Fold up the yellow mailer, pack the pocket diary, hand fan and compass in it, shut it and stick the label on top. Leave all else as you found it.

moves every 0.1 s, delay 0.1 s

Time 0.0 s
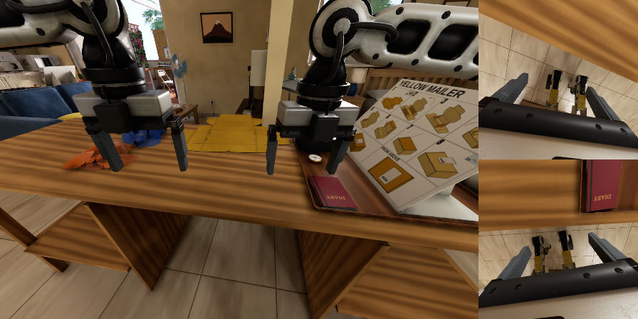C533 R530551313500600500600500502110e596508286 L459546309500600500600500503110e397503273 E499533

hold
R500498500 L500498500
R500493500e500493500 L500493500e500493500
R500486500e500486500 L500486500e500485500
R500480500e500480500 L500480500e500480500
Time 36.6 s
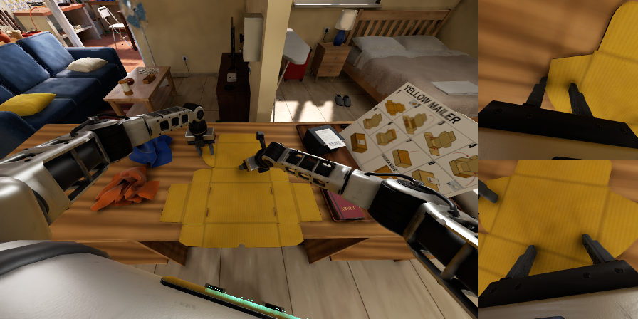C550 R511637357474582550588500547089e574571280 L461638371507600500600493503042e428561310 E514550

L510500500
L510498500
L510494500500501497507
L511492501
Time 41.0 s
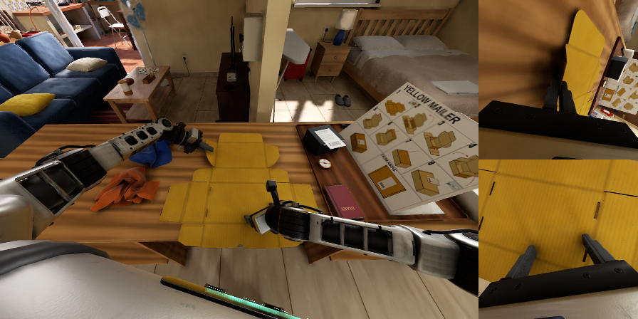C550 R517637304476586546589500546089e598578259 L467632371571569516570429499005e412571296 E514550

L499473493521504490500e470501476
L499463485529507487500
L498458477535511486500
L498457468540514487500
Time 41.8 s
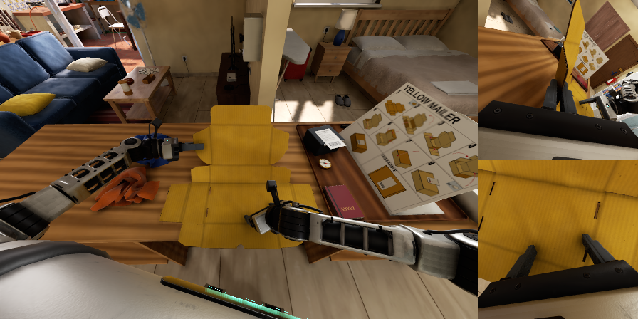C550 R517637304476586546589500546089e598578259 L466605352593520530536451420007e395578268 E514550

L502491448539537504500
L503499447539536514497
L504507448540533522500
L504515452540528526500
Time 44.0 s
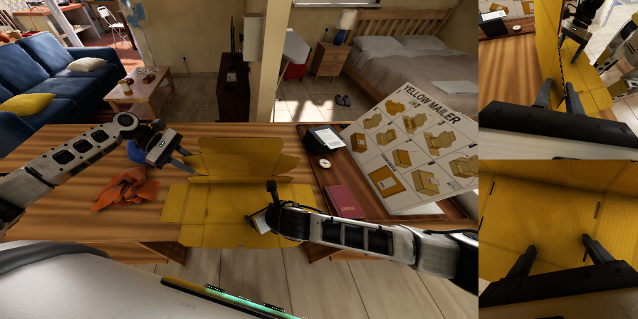C550 R517637304476586546589500546089e598578259 L466601326582554479469511406026e389569271 E514550

R500500498 L493505553461473503500
R501489497498500500480e503493505 L484510550465474507512
R504482492499498500500 L470510534472478509500
R508484486499495499474 L462506517480482509511
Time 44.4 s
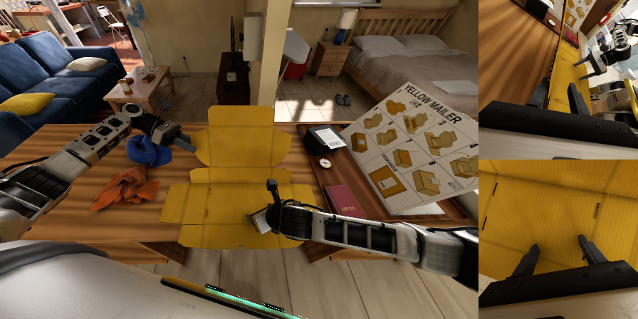C550 R517635302476587544588500547075e599577259 L462602345587547483502462407038e400572284 E514550

R508490484499494499500 L475506498488482513500
R508494486499495500500 L494506484493480517500e465480470
R508496487500496500481 L505506477495479519511e464473469
R508497486500495500500 L508506475495478519500e471469477
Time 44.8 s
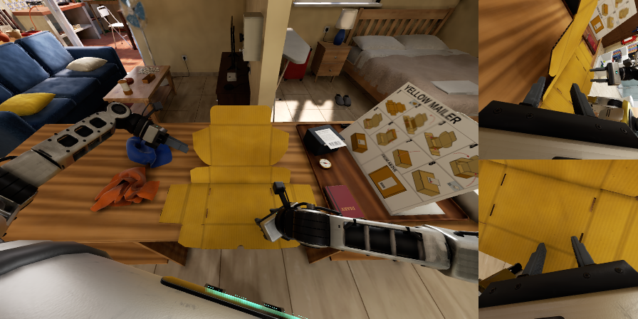C550 R521630296474587541584500554036e604573257 L453605345578562498540448425059e391566279 E514550

R508498485499495499500 L511506475494477520500
R509499485499495499480 L513506475494477520511
R509500485499495500500 L516505477494477520500
R509500485499495500500 L518505480494477520500
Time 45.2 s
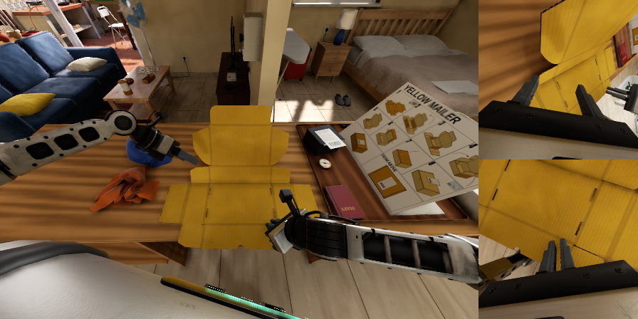C550 R524629290472588539581500559010e609570253 L457608336557581513572458445071e382554272 E514550

R509500485499495500490 L519505482494476521511e524531520
R511501483500496500500 L523506485493472524500
R511501482500497499500 L529507487494471525500
R507501489 L535508491496478519500
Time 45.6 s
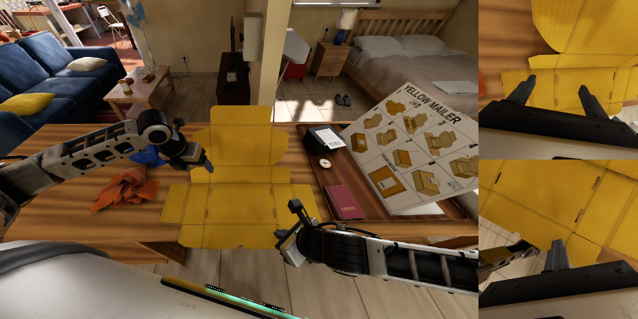C550 R528629283469588536576500564000e614567248 L466610328523596519596481480082e392565280 E514550

R503501496500499500500 L538513493498488511500
L536522495499495505500
L533529497499499501503
L527535500499500500500
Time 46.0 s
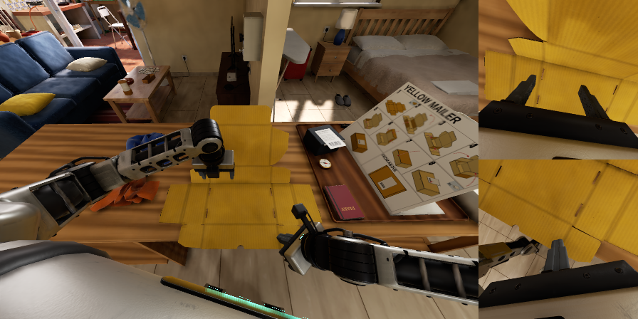C550 R530629280469588536575500566000e616566245 L483617325499598518600500502082e415578292 E514550

L520537503500500500500
L510524503
L503508501
L500501500
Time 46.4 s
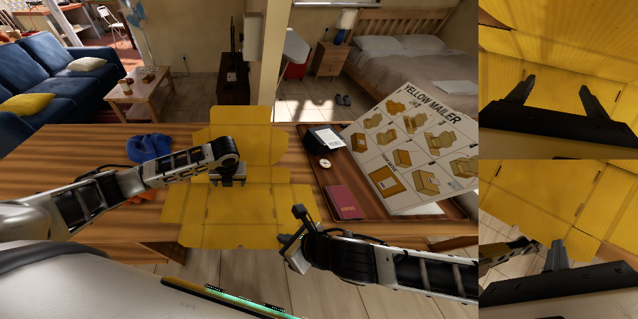C550 R530629280469588536575500566000e616566245 L490629326499598517600500502085e423583292 E514550

hold
hold
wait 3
L500499499
hold
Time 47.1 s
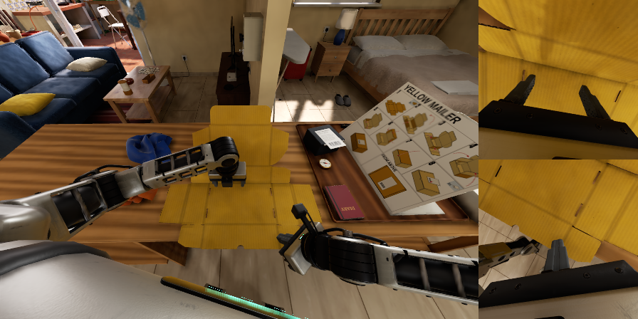C550 R530629280469588536575500566000e616566245 L490629325500598517600500502085e423583291 E514550

hold
L500500500
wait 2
B492500500
B479500500
R500499499500500500500 B471500499
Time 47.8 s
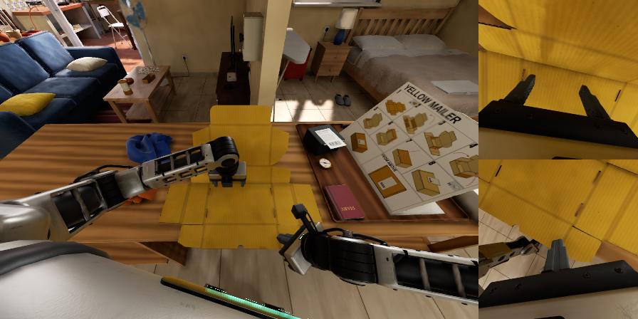C550 R530629280469588536575500566000e616566244 L490629325499599517600500502085e423583290 E514550

B475500499
B488500500
R500501502
hold
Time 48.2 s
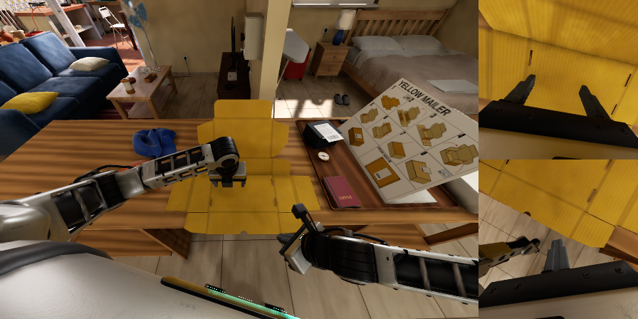C550 R530629281469588536575500566000e616566246 L490629326500598518600500502085e423583292 E514550

hold
hold
hold
R500504500 L500503501
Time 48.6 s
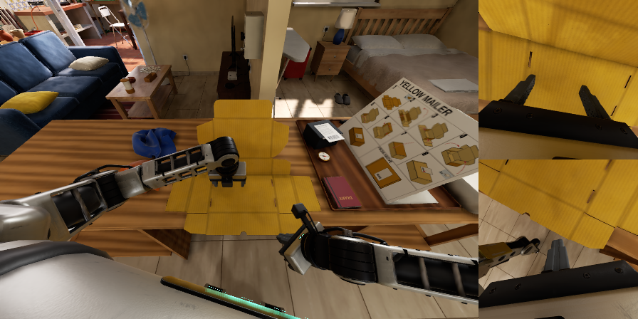C550 R530629281469588535575500566000e616566245 L490629325500598517600500502085e423583292 E514550

R499522498 L499514503
R497539498 L499527504
R496534502 L500528503
R496520506 L500522501
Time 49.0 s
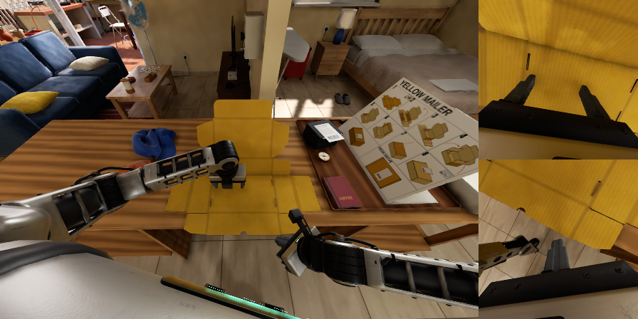C550 R530635280469588535575500566000e614570244 L490633326499598517600500502085e423584290 E514550

R497508508 L500513500
R499502508 L499513500
R500491507499500499500
R500481506498501498500
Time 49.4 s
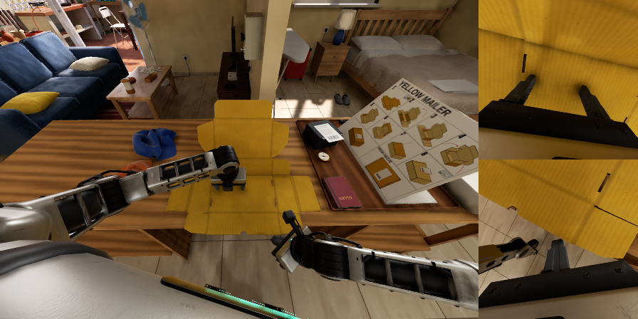C550 R528643283469588536575500566000e612573246 L490638327500598518600500502084e424585290 E514550

R500472510497503498500e501488515
R500468517497505498500e499487520
R499470528497509498500e493490525
R498476537496512497500
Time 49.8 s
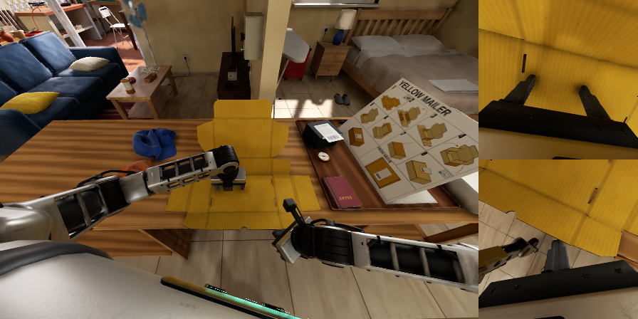C550 R529633286473591533578500563000e612569252 L490638328500598518600500503085e424585290 E514550

R498482542495514496500
R499489541494514496500
R500497538493514496500
R501505537493513497500
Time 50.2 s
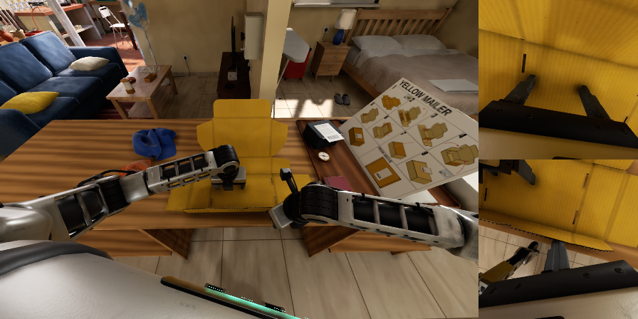C550 R528625300485594529588500547000e605566263 L490638328500598518600500503085e424585290 E514550

R501512533493513497500
R502516527494511497500
R502512517497507498500
R503504505
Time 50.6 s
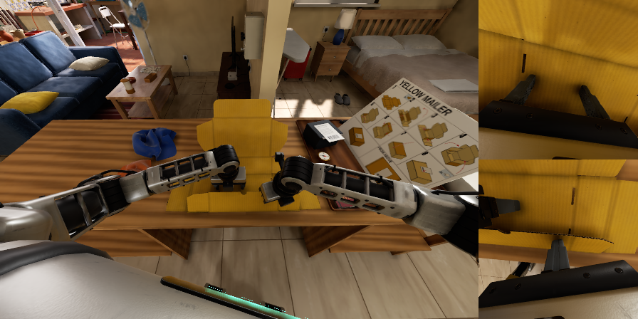C550 R527629313493598520595500530000e596568271 L490638328500598518600500503085e424585290 E514550

R503494486e508497495
R503488466e514496490
R502496453
R501508452
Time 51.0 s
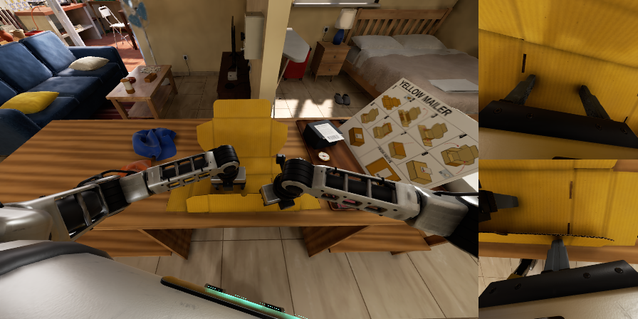C550 R528627309494598520596500528000e598567269 L490638328500598518600500503085e424585290 E514550

R500509469
hold
R500501500
hold
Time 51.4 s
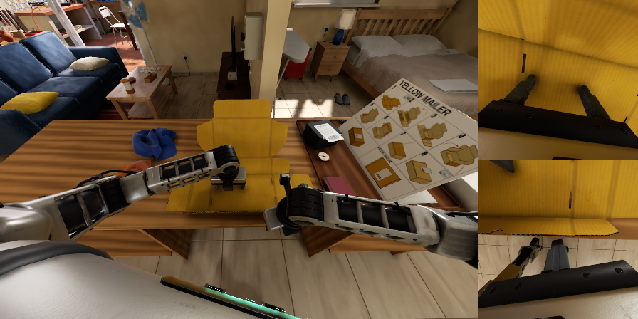C550 R528628293494598521596499528000e601570264 L490638328500598518600500503085e424585290 E514550

hold
hold
R500501502
R500501503
hold
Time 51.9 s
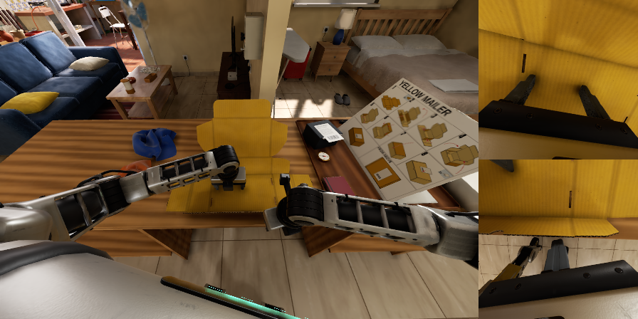C550 R528629293495598521596499528000e601570264 L490638328500598518600500503085e424585290 E514550

hold
hold
R518492501495505500522
R537484500491510499540
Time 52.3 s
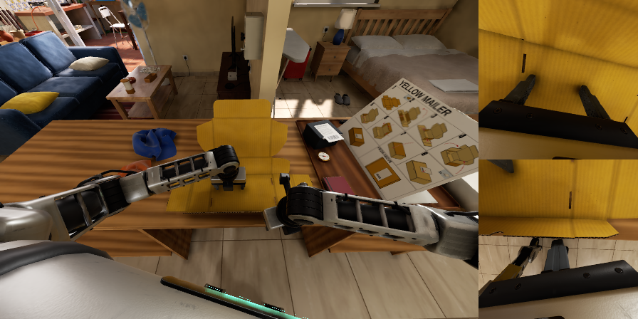C550 R529628293495598520596500527000e601570264 L490638328500598518600500503085e424585290 E514550

R546481500489512498540
R545484500489512498530
R543493502491511499500e521482484
R538505503493509499500e517487484
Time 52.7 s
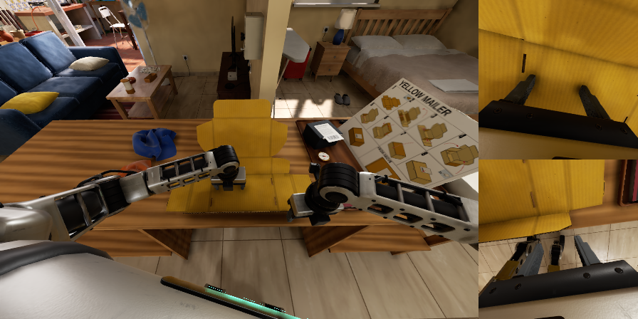C550 R548621293499600505599500510060e611563259 L490638328500598518600500503085e424585290 E514550

R524522503495505499500
R508532507
R501521523
R499502539
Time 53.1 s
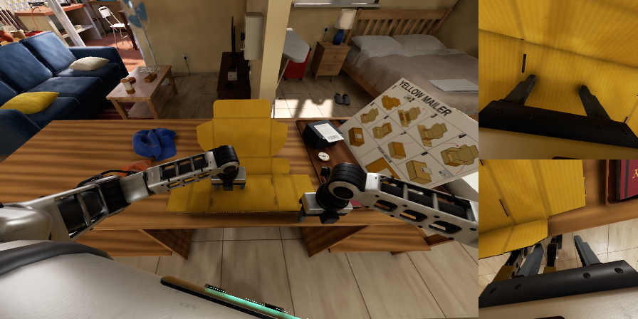C550 R556630296500600499600500504060e614562254 L490638328499598518600500503085e424585290 E514550

R494494543
R486496537
R474496527
R466495518
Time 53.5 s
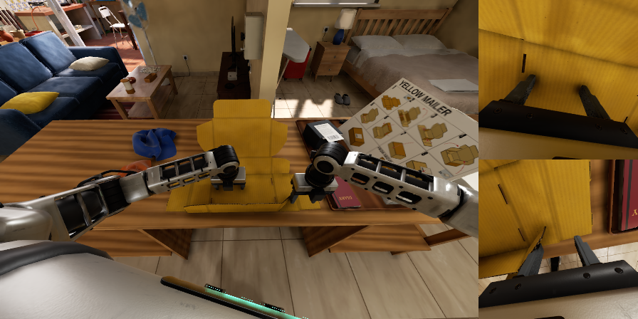C550 R553629310500600499600500504060e607563264 L490638328499598518600500503085e424585290 E514550

R465498506e478503519
R467501498e482504514
R469506489e485508508
R472508485e487510504
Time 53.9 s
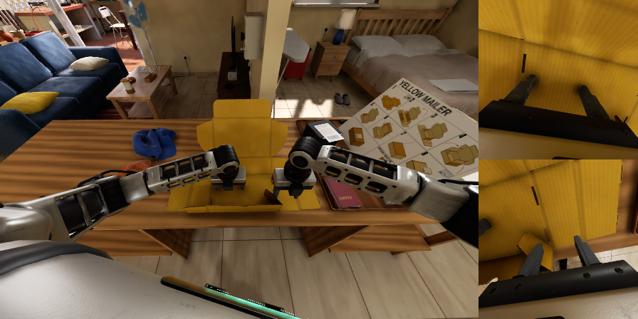C550 R539627313501600500600499504060e597564272 L490638328499598518600500503085e424585290 E514550

R483506489e493506501
R494499497
R499478506
R503458514500502501504
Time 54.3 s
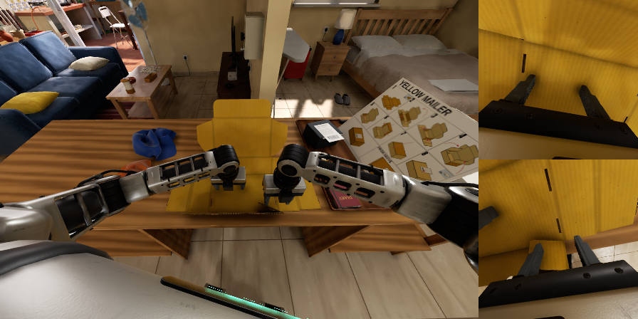C550 R531629309500600500600500504060e593567273 L490638328499598518600500503085e424585290 E514550

R519462524503512503500
R534480529506521504500
R527493521505516503500
R510499509502506501500
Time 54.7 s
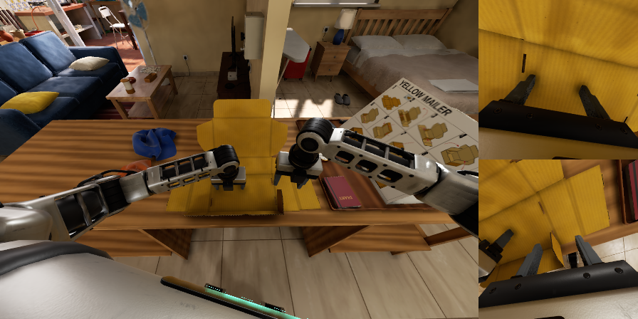C550 R540614319497600506599504484064e598561273 L490638328499598518600500503085e424585290 E514550

R501501503500501500500
hold
R500501501
hold
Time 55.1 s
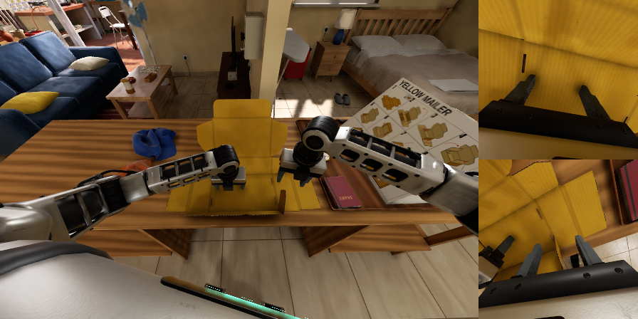C550 R541614319496600507598505482064e600560272 L490638328499598518600500503085e424585290 E514550

hold
hold
R513503522503512503504
R525506544506524505508
R529512554508529506500e497502501
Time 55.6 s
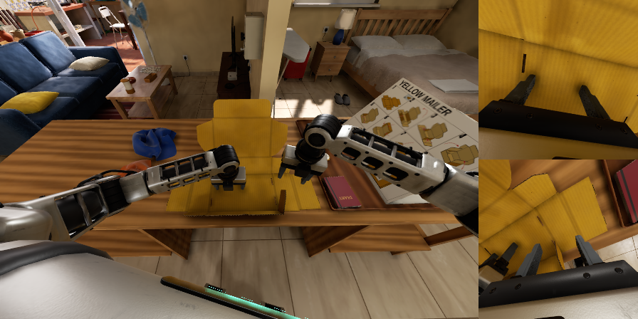C550 R543614323495599509597507476065e600561272 L490638328500598518600500503085e424585290 E514550

R525516555508528505500e491504505
R521522554507525504500e483507510
R516528550506519504500e477509513
R508533533504511502500e478510509
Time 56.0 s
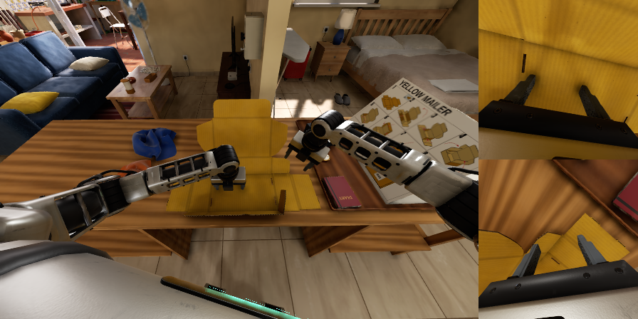C550 R554622348494597523577519439072e596562274 L490638328499598518600500503085e424585290 E514550

R501532511502504500503
R499514485
R499495466501499500500
R494489463500497501500
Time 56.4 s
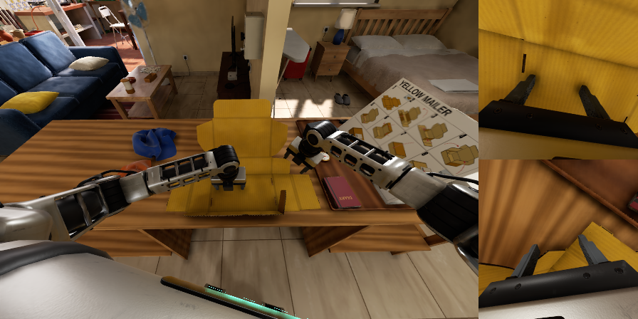C550 R555631351494596526573522435075e592567274 L490638328500598518600500503085e424585290 E514550

R486494469499493502485
R474497484500488503500
R468500495500485502480
R464501504501484500500e484499515
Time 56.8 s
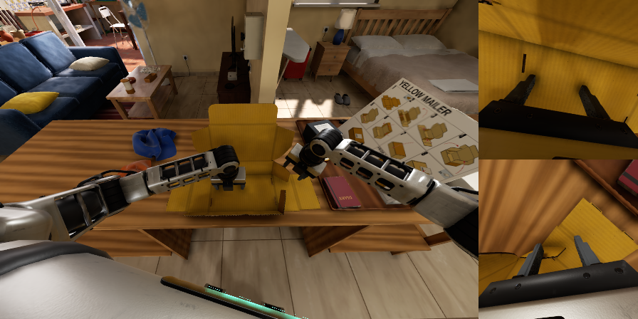C550 R547627338488596526579525445047e599568268 L490638328499598518600500503085e424585290 E514550

R466502509502484498500
R471505510503483498500
R477509507504483499505
R478512506505485500500
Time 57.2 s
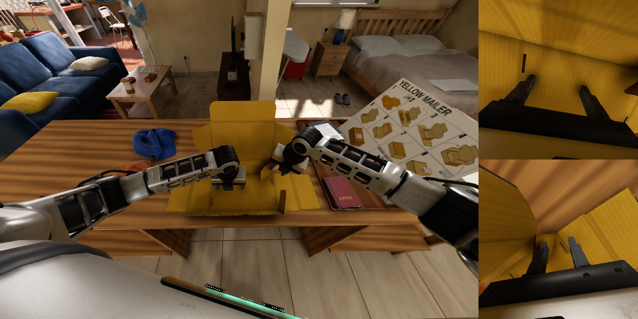C550 R534628341484595526591525466042e592568274 L490638328499598518600500503085e424585290 E514550

R479513506506488500500
R487509504504493501500
R496500501
R501478492
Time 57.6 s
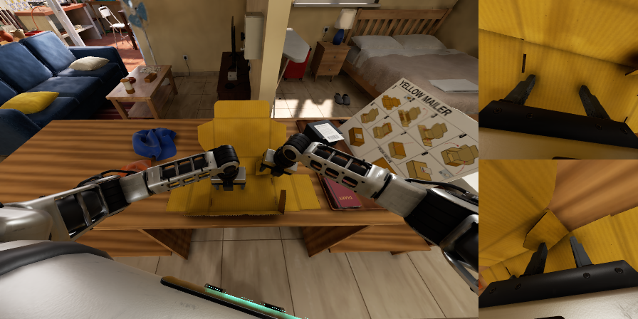C550 R527632342479593530595527482044e588570275 L490638328500598518600500503085e424585290 E514550

R501458482
R501458481e519483498
R501471486
R501486493
